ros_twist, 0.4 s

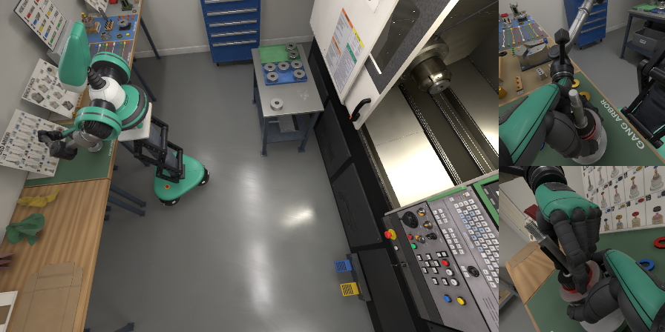R 399 -13 77, -31 88 -37, 94 33 0, 66, tips 14 9 124, 20 89 125, 4 90 126, -13 92 121, -28 90 109. L 400 -20 124, -47 12 -87, 22 98 2, 43, tips 15 -6 124, 15 -86 125, 7 -44 69, -10 -41 61, -22 -40 55. Base. Camera -684 943 1361, -4 -43 -90, -99 13 -2

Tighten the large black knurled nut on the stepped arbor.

right_twist: {linear: {x: 0.000, y: 0.000, z: 0.000}, angular: {x: 0.00, y: 0.00, z: 0.00}}
right_gripper: {position: 0.051}
right_thumb: {thumb_x: -0.001, thumb_y: -0.013, thumb_z: 0.003}
right_index: {index_x: 0.000, index_y: 0.009, index_z: 0.000}
right_middle: {middle_x: 0.000, middle_y: 0.000, middle_z: 0.000}
right_ring: {ring_x: 0.000, ring_y: 0.000, ring_z: 0.000}
right_little: {little_x: 0.000, little_y: 0.000, little_z: 0.000}
left_twist: {linear: {x: 0.005, y: 0.005, z: 0.001}, angular: {x: -0.02, y: -0.02, z: 1.75}}
left_gripper: {position: 0.042}
left_thumb: {thumb_x: 0.000, thumb_y: 0.000, thumb_z: 0.000}
left_index: {index_x: 0.000, index_y: 0.000, index_z: 0.000}
left_middle: {middle_x: 0.000, middle_y: 0.001, middle_z: 0.007}
left_ring: {ring_x: 0.000, ring_y: 0.004, ring_z: 0.008}
left_little: {little_x: -0.001, little_y: 0.003, little_z: 0.010}
cmd_vel: {linear: {x: 0.000, y: 0.000}, angular: {z: 0.000}}
